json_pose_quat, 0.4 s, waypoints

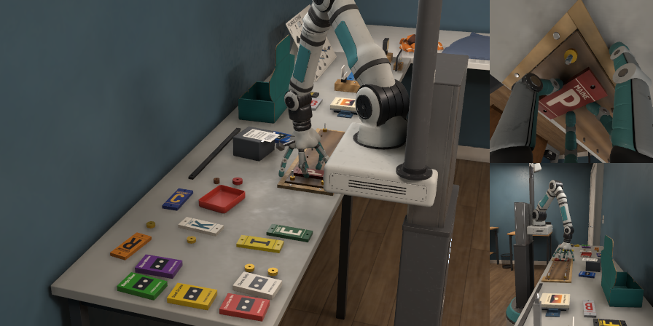R 329 -280 36, -18 -1 -98, -3 -100 1, 53, tips 0 -35 147, 90 -29 145, 21 27 146, -21 27 147, -90 -29 145. Base. Camera -225 1868 1078, 31 -85 -42, -94 -34 -1
{"arm": {"position": [0.329, -0.280, 0.036], "rotation": [0.004, 0.996, -0.014, -0.089], "gripper": 0.053, "thumb": [0.000, -0.035, 0.147], "index": [0.090, -0.029, 0.145], "middle": [0.021, 0.027, 0.146], "ring": [-0.021, 0.027, 0.147], "little": [-0.090, -0.029, 0.145]}, "base": [0.000, 0.000, 0.000]}

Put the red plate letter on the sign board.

{"arm": {"position": [0.328, -0.279, 0.034], "rotation": [0.003, 0.996, -0.014, -0.090], "gripper": 0.056, "thumb": [0.000, -0.037, 0.146], "index": [0.090, -0.030, 0.146], "middle": [0.021, 0.028, 0.146], "ring": [-0.022, 0.028, 0.147], "little": [-0.089, -0.029, 0.145]}}
